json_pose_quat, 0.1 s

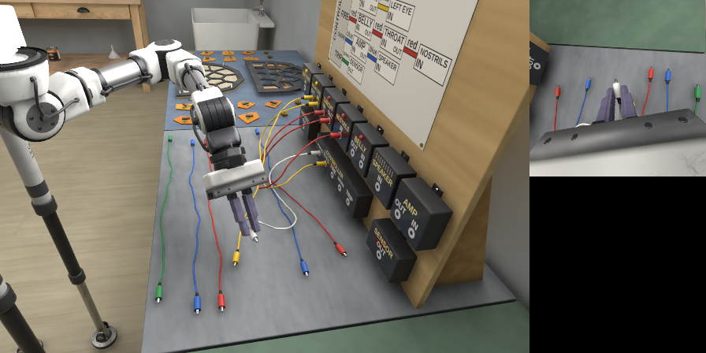R 657 -238 108, 22 -61 -76, -94 -34 0, 12. Base. Camera 574 -711 574, 18 79 -58, 98 -19 5
{"arm": {"position": [0.657, -0.238, 0.108], "rotation": [0.196, 0.769, -0.540, 0.282], "gripper": 0.012}, "base": [0.000, 0.000, 0.000]}

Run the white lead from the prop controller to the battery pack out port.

{"arm": {"position": [0.637, -0.186, 0.115], "rotation": [0.181, 0.796, -0.499, 0.292], "gripper": 0.000}}
